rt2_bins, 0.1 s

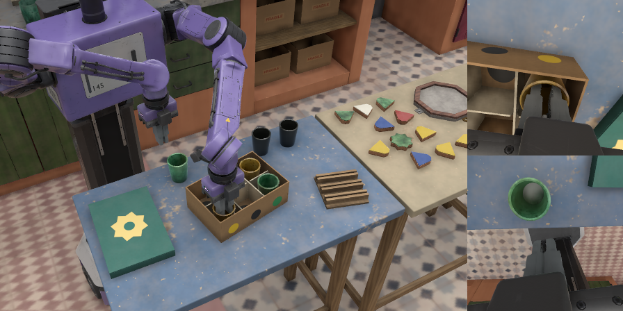R 329 21 117, 0 0 -100, 0 -100 0, 5. L 611 35 69, 0 1 -100, 0 -100 -1, 13. Base. Camera 1286 -414 1010, -60 42 -68, 59 81 -1

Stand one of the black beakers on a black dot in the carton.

0 128 128 128 128 128 128 235 128 128 136 128 128 128 221 128 128 128
